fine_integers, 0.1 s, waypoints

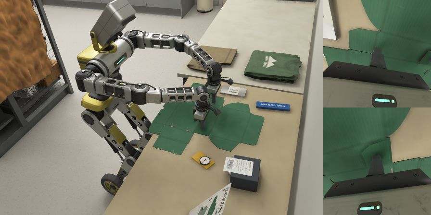R 596 -60 821, 0 0 -100, 3 -100 0, 0. L 587 135 836, 1 0 -100, 3 -100 0, 0. Base. Camera 1006 -1095 1889, -41 65 -64, 89 45 -10
59556,-6020,82089,-31412,-454,22,0,58665,13455,83636,-31410,-440,-123,0,0,0,0

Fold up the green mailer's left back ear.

59668,-6073,81237,-31393,-490,-92,0,58695,16761,83723,-31483,-521,27,18,0,6,3
